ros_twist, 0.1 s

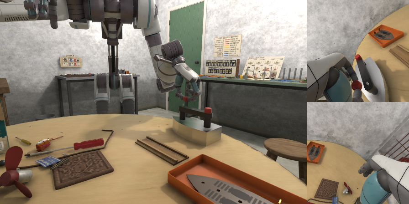R 613 -212 422, 0 0 -100, 100 0 0, 119, tips 21 -14 152, 30 130 154, 6 130 155. L 526 284 132, -1 -1 -100, -88 -47 1, 9, tips 24 -36 133, 27 -77 135, 9 -55 79. Base. Camera 1236 -54 291, -95 25 -21, 25 97 0

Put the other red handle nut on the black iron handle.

right_twist: {linear: {x: 0.000, y: 0.000, z: 0.000}, angular: {x: 0.00, y: 0.00, z: 0.00}}
right_gripper: {position: 0.119}
right_thumb: {thumb_x: 0.000, thumb_y: 0.000, thumb_z: 0.000}
right_index: {index_x: 0.000, index_y: 0.000, index_z: 0.000}
right_middle: {middle_x: 0.000, middle_y: 0.000, middle_z: 0.000}
left_twist: {linear: {x: 0.000, y: 0.003, z: 0.003}, angular: {x: 0.01, y: -0.02, z: 0.04}}
left_gripper: {position: 0.000}
left_thumb: {thumb_x: 0.000, thumb_y: 0.000, thumb_z: 0.000}
left_index: {index_x: 0.000, index_y: 0.000, index_z: 0.000}
left_middle: {middle_x: 0.000, middle_y: 0.000, middle_z: 0.000}
cmd_vel: {linear: {x: 0.000, y: 0.000}, angular: {z: 0.00}}
